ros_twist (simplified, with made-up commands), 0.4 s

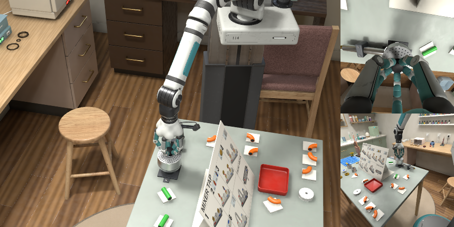R 582 -320 123, 0 0 -100, 48 -88 1, 23, tips 0 -19 146, 18 -6 146, 12 16 146, -12 16 146, -18 -6 147. Base. Camera 1908 -345 1419, -76 2 -65, 2 100 0

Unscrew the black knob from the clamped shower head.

twist: {linear: {x: 0.000, y: 0.000, z: -0.002}, angular: {x: -0.01, y: 0.02, z: 1.93}}
gripper: {position: 0.008}
thumb: {thumb_x: 0.000, thumb_y: 0.000, thumb_z: 0.000}
index: {index_x: -0.001, index_y: -0.004, index_z: 0.003}
middle: {middle_x: 0.000, middle_y: 0.000, middle_z: 0.000}
ring: {ring_x: 0.000, ring_y: 0.000, ring_z: 0.000}
little: {little_x: 0.000, little_y: 0.000, little_z: 0.000}
cmd_vel: {linear: {x: 0.000, y: 0.000}, angular: {z: 0.000}}
